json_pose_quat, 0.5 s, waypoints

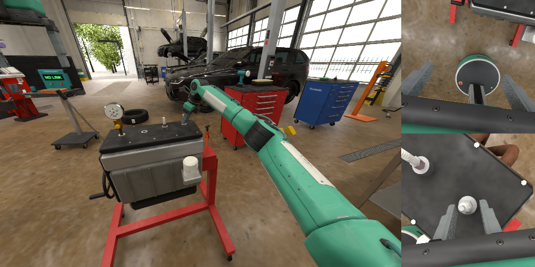R 846 -172 43, 28 33 -90, 76 -65 0, 37. L 614 236 336, 0 0 -100, 0 -100 0, 110. Camera 143 -29 336, 84 -28 -47, -32 -95 0
{"right": {"position": [0.846, -0.172, 0.043], "rotation": [0.095, -0.885, -0.408, -0.203], "gripper": 0.037}, "left": {"position": [0.614, 0.236, 0.336], "rotation": [0.000, 1.000, 0.001, -0.001], "gripper": 0.110}}

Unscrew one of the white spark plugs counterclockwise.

{"right": {"position": [0.842, -0.164, 0.044], "rotation": [-0.020, -0.971, 0.086, -0.222]}, "left": {"position": [0.614, 0.236, 0.337], "rotation": [-0.001, 1.000, 0.000, -0.001]}}
